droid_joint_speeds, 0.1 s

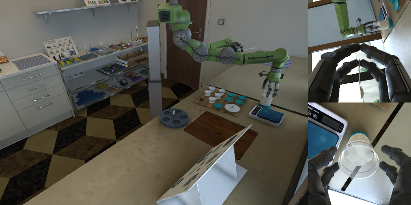R joints 15 50 25 24 138 122 46, 673 -354 122, 1 0 -100, 23 97 0, 82, tips 19 -49 147, 18 49 147, -18 49 147, -18 -49 147. L joints 16 23 39 36 -137 128 39, 619 97 271, 7 -100 -5, 21 6 -98, 0, tips 18 7 146, 18 -6 146, -18 -7 146, -18 7 146. Torso joints 773. Base. Camera -72 -1450 759, -4 84 -54, 100 2 -5

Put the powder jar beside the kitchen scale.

[0.00, -0.01, 0.12, -0.02, -0.07, 0.12, -0.07, 0.35, 0.000, 0.000, 0.000, 0.000, 0.000, 0.000, 0.000, 0.000, 0.000, 0.000, 0.000, 0.000, 0.00, -0.01, 0.00, 0.00, 0.00, 0.00, 0.00, 1.00, 0.000, 0.000, 0.000, 0.000, 0.000, 0.000, 0.000, 0.000, 0.000, 0.000, 0.000, 0.000, 0.001, 0.000, 0.000, 0.00]
